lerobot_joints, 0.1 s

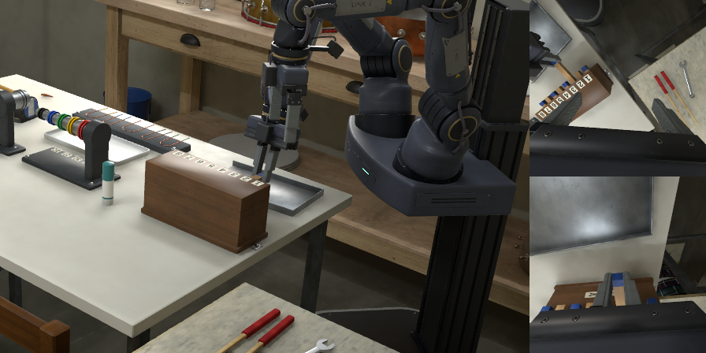R joints -37 62 13 76 -37 47 25, 472 194 89, 20 18 -96, -67 75 0, 16. L joints 10 23 -3 67 -18 86 -12, 495 396 283, 0 0 -100, 0 100 0, 110. Torso joints 496. Camera 897 1808 808, -24 -89 -40, -97 22 9
{"right_j1.pos": -36.6, "right_j2.pos": 61.9, "right_j3.pos": 12.6, "right_j4.pos": 76.1, "right_j5.pos": -36.9, "right_j6.pos": 46.5, "right_j7.pos": 25.3, "right_grip.pos": 14, "left_j1.pos": 10.0, "left_j2.pos": 22.8, "left_j3.pos": -3.0, "left_j4.pos": 67.2, "left_j5.pos": -18.4, "left_j6.pos": 85.7, "left_j7.pos": -12.0, "left_grip.pos": 100, "t1.pos": 495.6}

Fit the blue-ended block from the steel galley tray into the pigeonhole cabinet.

{"right_j1.pos": -36.6, "right_j2.pos": 64.2, "right_j3.pos": 13.0, "right_j4.pos": 71.5, "right_j5.pos": -36.5, "right_j6.pos": 48.5, "right_j7.pos": 23.8, "right_grip.pos": 0, "left_j1.pos": 10.0, "left_j2.pos": 22.8, "left_j3.pos": -3.0, "left_j4.pos": 67.2, "left_j5.pos": -18.4, "left_j6.pos": 85.7, "left_j7.pos": -12.0, "left_grip.pos": 100, "t1.pos": 495.6}
